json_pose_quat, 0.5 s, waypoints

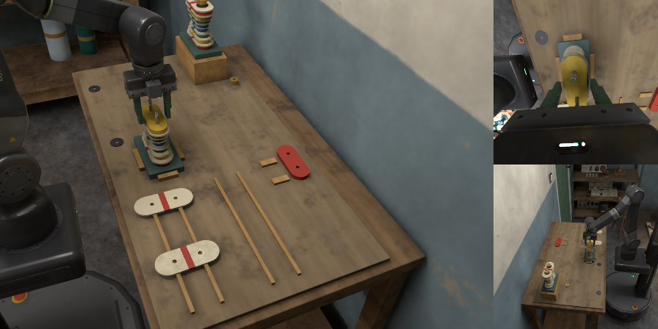R 399 94 144, 0 0 -100, 100 4 0, 56. Camera 250 -843 823, 29 69 -67, 93 -36 4
{"arm": {"position": [0.399, 0.094, 0.144], "rotation": [0.001, 0.693, 0.721, -0.001], "gripper": 0.056}}

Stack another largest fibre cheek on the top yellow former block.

{"arm": {"position": [0.393, 0.054, 0.216], "rotation": [0.001, 0.554, 0.833, 0.001], "gripper": 0.059}}
